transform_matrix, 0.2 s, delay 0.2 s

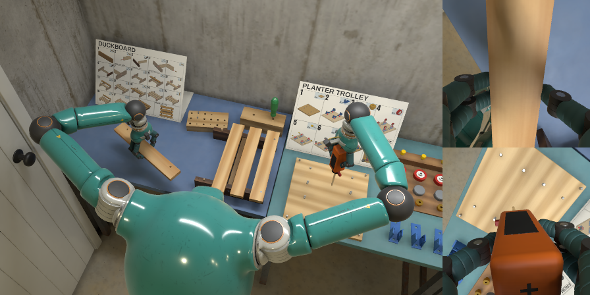R 423 -390 281, -2 1 -100, 83 56 -1, 35, tips 0 -23 143, 12 29 147, -12 29 147. L 377 323 143, 2 0 -100, 87 -49 1, 45, tips 0 31 145, 12 -31 146, -12 -31 146. Base. Camera -472 -227 1483, 56 16 -81, 27 -96 -1
right matrix: -0.562 0.827 -0.018 0.423 0.827 0.562 0.006 -0.390 0.015 -0.012 -1.000 0.281; gripper: 0.035; thumb: 0.000 -0.023 0.143; index: 0.012 0.029 0.147; middle: -0.012 0.029 0.147
left matrix: 0.486 0.874 0.017 0.377 0.874 -0.486 0.002 0.323 0.010 0.014 -1.000 0.143; gripper: 0.045; thumb: 0.000 0.031 0.145; index: 0.012 -0.031 0.146; middle: -0.012 -0.031 0.146
base: 0.000 0.000 0.000

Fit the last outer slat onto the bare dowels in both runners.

right matrix: -0.562 0.827 -0.017 0.423 0.827 0.562 0.007 -0.390 0.015 -0.011 -1.000 0.283; gripper: 0.020; thumb: 0.000 0.013 0.123; index: 0.012 -0.002 0.137; middle: -0.012 -0.004 0.134
left matrix: -0.054 0.998 0.018 0.404 0.999 0.054 -0.004 0.265 -0.005 0.018 -1.000 0.142; gripper: 0.030; thumb: 0.000 -0.006 0.128; index: 0.012 0.001 0.135; middle: -0.012 0.000 0.135
